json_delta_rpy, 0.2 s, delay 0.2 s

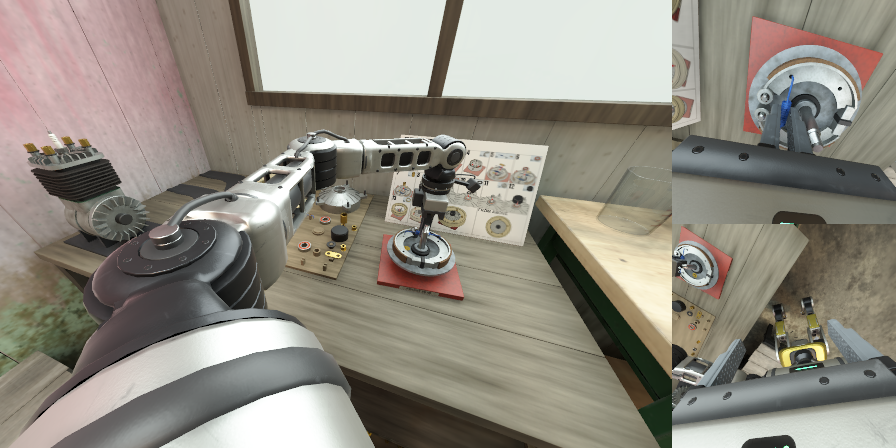R 341 25 488, 0 0 -100, 0 -100 0, 110. L 532 376 94, 0 0 -100, -70 -71 0, 10. Base. Head 60 35. Camera 85 76 449, 42 71 -57, 86 -51 0

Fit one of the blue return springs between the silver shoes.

{"left": {"position": {"x": -0.1, "y": 1.3, "z": -0.2}, "rotation": {"roll": -0.4, "pitch": 0.2, "yaw": 0.0}, "grip": 0.00}}
